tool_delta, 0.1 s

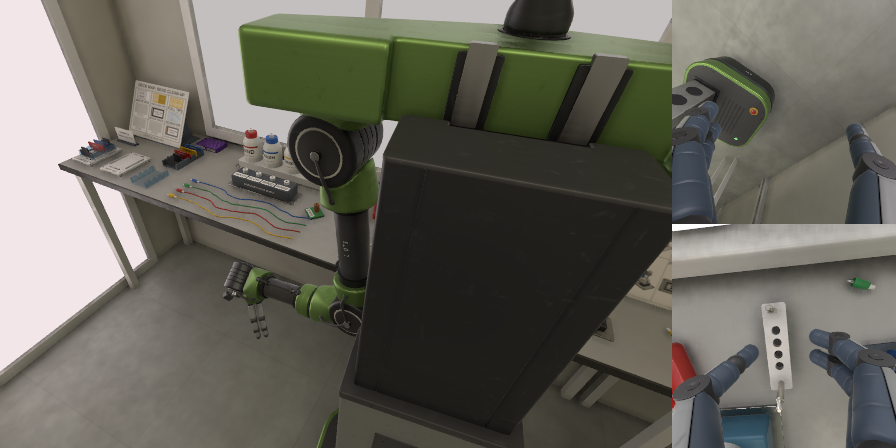R 440 711 1040, 11 97 23, 90 0 -43, 52, tips 0 -35 145, 12 34 147, -12 34 147. L -205 936 697, 14 99 -7, -19 10 98, 126, tips 0 75 145, 12 -74 147, -12 -74 147. Base. Camera 1663, 2 63 78, 100 -4 0

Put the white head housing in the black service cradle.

R486493518500500500501t500500500i500500500m500500500 L500500500
